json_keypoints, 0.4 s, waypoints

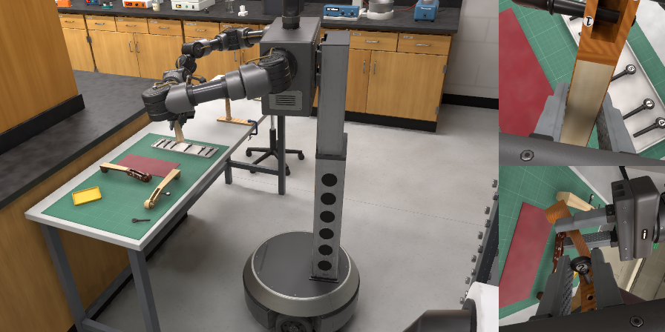R 531 -46 1032, -10 85 -52, -46 43 78, 19. L 530 32 960, 42 -33 -84, -76 -63 -13, 28. Base. Camera -164 1629 1759, 20 -84 -51, -98 -21 -4
{"right": {"points": [542.3, -147.4, 1094.9, 539.6, -54.4, 1016.7, 521.6, -37.5, 1047.3]}, "left": {"points": [479.3, 72.2, 1061.3, 511.9, 17.2, 957.0, 548.3, 47.4, 963.4]}, "base": [0.0, 0.0, 0.000]}

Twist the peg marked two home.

{"right": {"points": [526.8, -127.0, 1118.3, 539.2, -47.6, 1028.6, 527.8, -35.6, 1039.9]}, "left": {"points": [476.4, 69.4, 1061.6, 519.9, 23.9, 959.0, 535.4, 36.1, 962.1]}}
